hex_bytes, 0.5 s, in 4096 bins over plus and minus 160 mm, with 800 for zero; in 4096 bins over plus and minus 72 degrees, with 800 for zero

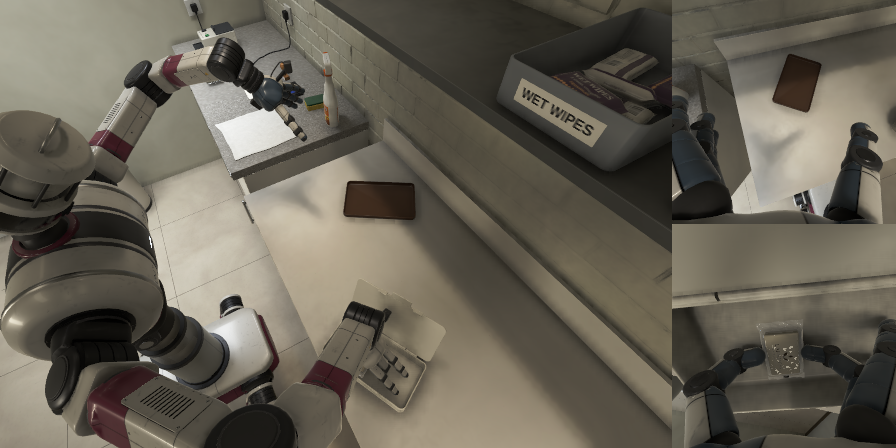R 14 856 229, 1 100 0, 80 -1 -60, 37, tips 0 -29 129, 23 100 131, 0 26 130, -23 100 131. L -132 535 786, 64 76 8, 13 0 -99, 126, tips 0 88 139, 23 -101 130, 0 -86 141, -23 -86 140. Camera 864, -5 79 61, 100 7 0

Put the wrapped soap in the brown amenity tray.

7F67FF6478037FB801D4380082D7F780077A86B8007C27E880077B866800800800800800800000800800800800800800800800800800800800
